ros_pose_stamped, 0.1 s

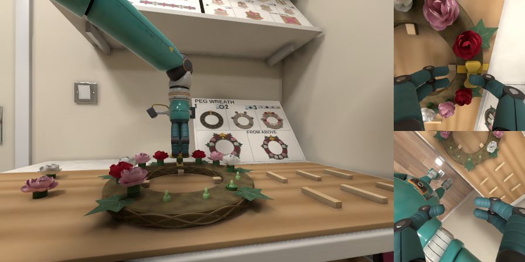R 299 -143 1168, -1 1 -100, 70 -71 -1, 49, tips 0 -33 130, 12 32 131, -12 32 131. L 584 -34 914, 2 -1 -100, 100 -3 2, 31, tips 0 24 126, 12 -25 131, -12 -24 131. Base. Head -9 0. Camera 183 -14 981, 99 -16 0, -16 -99 0
right_pose: {position: {x: 0.2988, y: -0.1428, z: 1.1684}, orientation: {x: -0.925, y: -0.381, z: 0.003, w: 0.004}}
right_gripper: {position: 0.0485}
right_thumb: {thumb_x: 0.0000, thumb_y: -0.0334, thumb_z: 0.1300}
right_index: {index_x: 0.0115, index_y: 0.0322, index_z: 0.1312}
right_middle: {middle_x: -0.0115, middle_y: 0.0322, middle_z: 0.1314}
left_pose: {position: {x: 0.5845, y: -0.0339, z: 0.9136}, orientation: {x: 0.716, y: 0.698, z: 0.004, w: 0.009}}
left_gripper: {position: 0.0313}
left_thumb: {thumb_x: 0.0000, thumb_y: 0.0238, thumb_z: 0.1261}
left_index: {index_x: 0.0115, index_y: -0.0247, index_z: 0.1309}
left_middle: {middle_x: -0.0115, middle_y: -0.0244, middle_z: 0.1309}
base: {forward: 0.0000, left: 0.0000, turn_left: 0.000}
head: {pan: -0.164, tilt: -0.001}

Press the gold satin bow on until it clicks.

right_pose: {position: {x: 0.2997, y: -0.1431, z: 1.1686}, orientation: {x: -0.925, y: -0.381, z: 0.003, w: 0.004}}
right_gripper: {position: 0.0492}
right_thumb: {thumb_x: 0.0000, thumb_y: -0.0336, thumb_z: 0.1298}
right_index: {index_x: 0.0115, index_y: 0.0324, index_z: 0.1312}
right_middle: {middle_x: -0.0115, middle_y: 0.0329, middle_z: 0.1315}
left_pose: {position: {x: 0.5816, y: -0.0345, z: 0.9096}, orientation: {x: 0.717, y: 0.697, z: -0.001, w: -0.001}}
left_gripper: {position: 0.0449}
left_thumb: {thumb_x: 0.0000, thumb_y: 0.0348, thumb_z: 0.1321}
left_index: {index_x: 0.0115, index_y: -0.0307, index_z: 0.1309}
left_middle: {middle_x: -0.0115, middle_y: -0.0309, middle_z: 0.1309}
